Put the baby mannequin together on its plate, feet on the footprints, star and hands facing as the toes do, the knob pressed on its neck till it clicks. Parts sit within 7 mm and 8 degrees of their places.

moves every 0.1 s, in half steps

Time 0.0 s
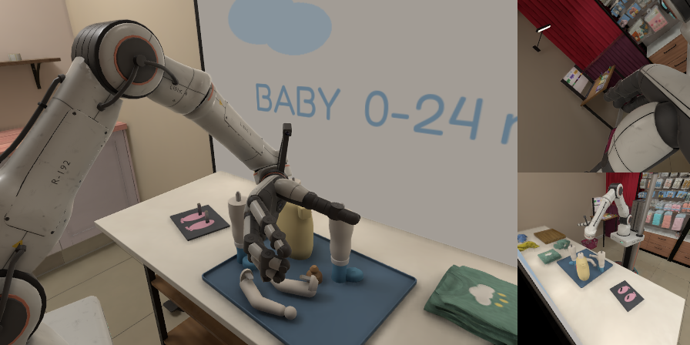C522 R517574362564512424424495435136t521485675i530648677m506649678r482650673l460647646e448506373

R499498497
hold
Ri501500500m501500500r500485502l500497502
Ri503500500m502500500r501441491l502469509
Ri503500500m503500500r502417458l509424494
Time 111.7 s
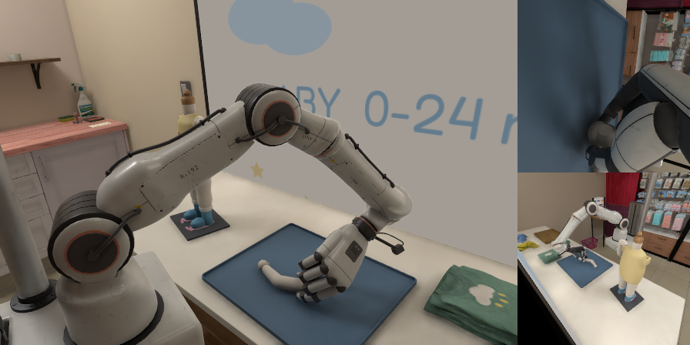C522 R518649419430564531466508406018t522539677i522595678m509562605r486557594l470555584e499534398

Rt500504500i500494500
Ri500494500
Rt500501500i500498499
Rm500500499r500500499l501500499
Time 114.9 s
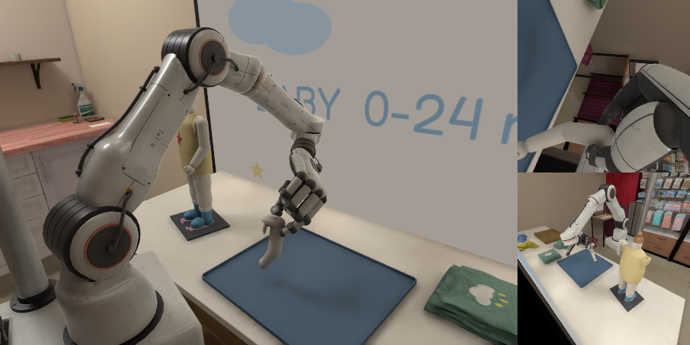C522 R504608425433563460551500414016t522539677i522591678m509562603r486557591l469555582e468509411

hold
hold
hold
hold
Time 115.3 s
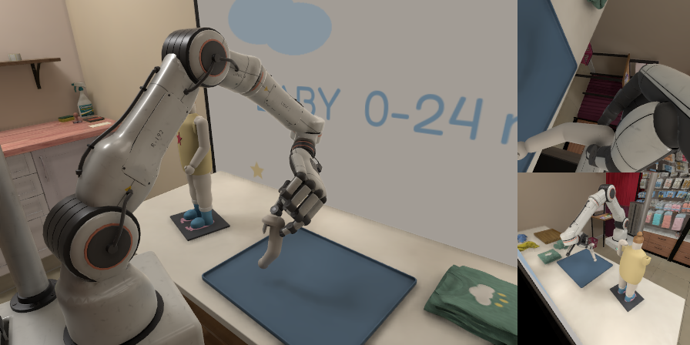C522 R504608425433563460551500414016t522539677i522591678m509562603r486557591l469555582e468509411

R500500496
hold
R497498496
hold
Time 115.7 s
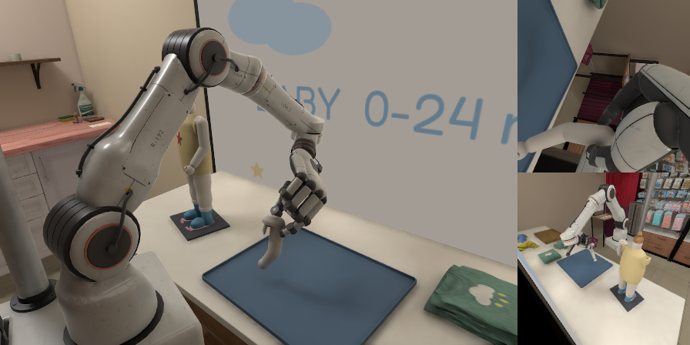C522 R504608425433563460551500414016t522539677i522591678m509562603r486557591l469555582e468509411

hold
R493484501501494498500t500504499i500498500
R487468505503488499500t500508498i500494499m500500498r500501498l501501499
R474446512504482497500t500512497i501490497m500500495r500500496l501501496
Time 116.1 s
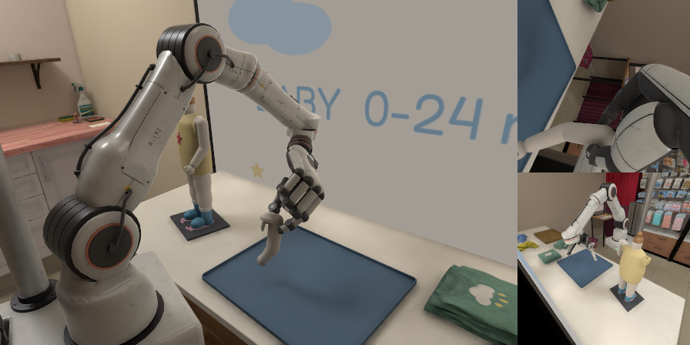C522 R503605426435563458555501416015t522541676i522591678m509562602r486557591l470556582e465506410

R464432516504476495500t501512497i502488497r500500496
R451418523507472495500t501512497m500500496r500500496l501501497
R444414529509468495500m500500496r500501496l501501497
R440416533508466497500m500500496r499501496l500501497
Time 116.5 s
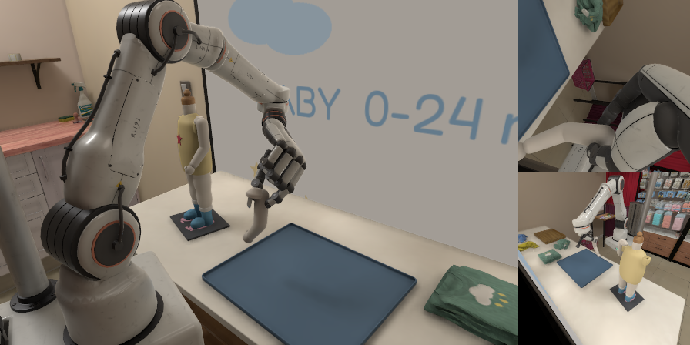C522 R493589430448569450571502429013t522542676i522590678m509563597r486558586l470557577e451496404

R433420537506464496500m500500496r499501496l500501497
R430424539508464497500m500500496r499501496l500501497
R426430542507466499500m500500496l500501497
R423434545506466501500m500501497r500502498
